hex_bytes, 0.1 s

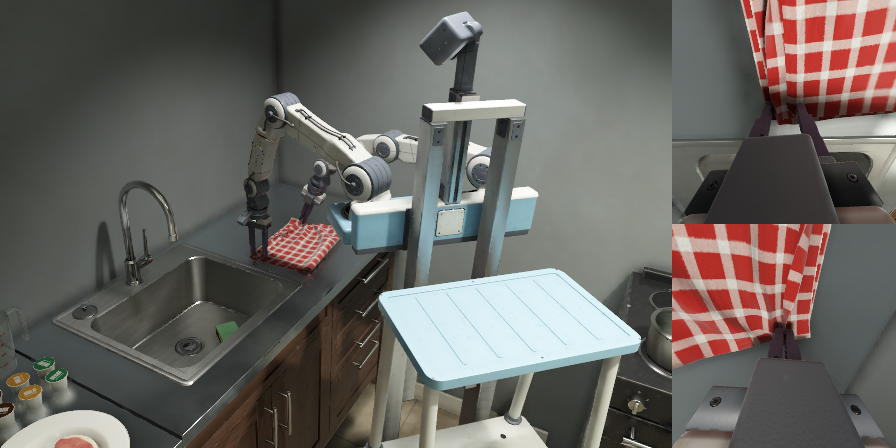R -97 945 1891, -32 93 19, -84 -37 39, 2. L -237 956 1656, 0 100 0, 91 0 -42, 36. Camera 1886, 1 45 89, 100 -3 0

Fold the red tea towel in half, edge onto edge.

800800800800800800FF88178087838008008008CD
